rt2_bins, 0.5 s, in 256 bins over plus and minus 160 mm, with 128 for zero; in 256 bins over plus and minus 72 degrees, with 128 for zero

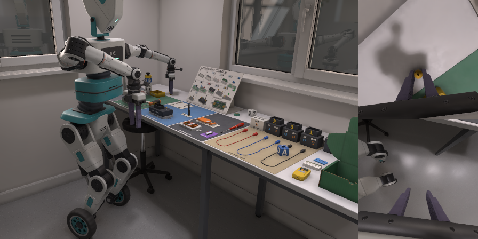R 395 -180 97, 0 0 -100, 91 -41 0, 48. L 132 797 19, 0 0 -100, 56 -83 0, 24. Base. Camera 1171 -1396 614, -38 87 -32, 91 41 2

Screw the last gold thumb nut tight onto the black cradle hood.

0 128 128 128 128 128 128 159 142 96 198 128 128 144 219 128 128 128
